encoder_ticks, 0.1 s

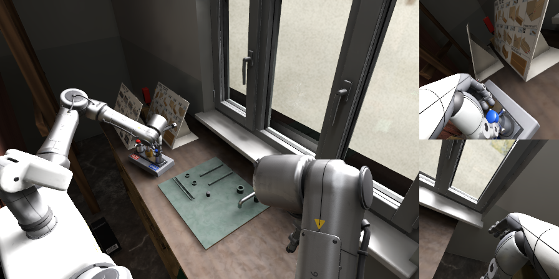R joints 85 109 -45 102 -89 98 -137, 455 -481 1223, 0 1 -100, 88 -48 0, 104, tips 9 -10 133, 25 112 135, 7 113 135, -11 113 131. L joints 99 73 -110 117 76 -92 146, 606 407 913, 1 -1 -100, -11 -99 1, 34, tips 14 -25 134, 25 -76 135, 7 -76 135, -11 -44 71. Torso joints 620. Base. Camera 101 -566 1690, 55 61 -57, 71 -70 -5
3016,3289,1539,3205,1034,3163,491,104,9,-10,133,25,112,135,7,113,135,-11,113,131,3176,2881,800,3382,2909,1007,3713,34,14,-25,134,25,-76,135,7,-76,135,-11,-44,71,620,0,0,2048

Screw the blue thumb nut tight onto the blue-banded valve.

3016,3290,1540,3205,1035,3164,491,104,9,-10,133,25,112,135,7,113,135,-11,113,131,3183,2835,808,3317,3021,951,3825,35,14,-26,134,25,-76,135,7,-76,135,-11,-44,71,619,0,0,2048
